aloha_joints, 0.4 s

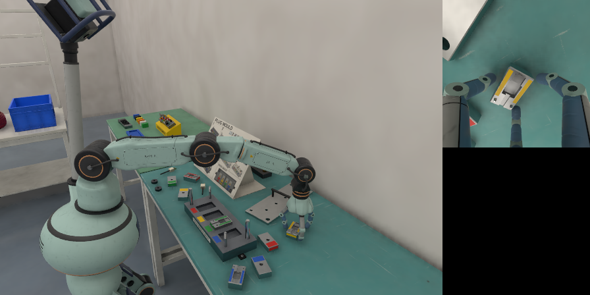R joints 29 72 31 4 69 30, 596 -351 23, 0 -1 -100, 49 -87 1, 77, tips 0 -47 147, 40 23 146, -40 23 147. Torso joints 280. Base. Camera -96 -1035 765, 44 81 -39, 88 -48 -2
[0.512, 1.265, 0.548, 0.064, 1.209, 0.527, 0.54, 0.000, -0.047, 0.147, 0.040, 0.023, 0.146, -0.040, 0.023, 0.147, 0.280, 0.000, 0.000, 0.000]

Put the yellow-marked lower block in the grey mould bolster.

[0.512, 1.266, 0.546, 0.064, 1.210, 0.527, 0.33, 0.000, -0.034, 0.146, 0.030, 0.017, 0.147, -0.024, 0.014, 0.147, 0.280, 0.000, 0.000, 0.000]
